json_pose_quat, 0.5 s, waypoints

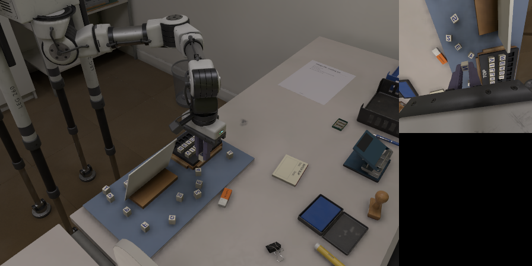R 788 -2 862, 1 -1 -100, -100 7 -1, 15. Camera 1153 -535 1494, -44 62 -65, 81 58 1
{"arm": {"position": [0.788, -0.002, 0.862], "rotation": [0.000, 0.680, -0.733, 0.007], "gripper": 0.015}}

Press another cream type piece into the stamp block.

{"arm": {"position": [0.712, 0.109, 0.840], "rotation": [0.002, 0.675, -0.738, 0.005], "gripper": 0.000}}
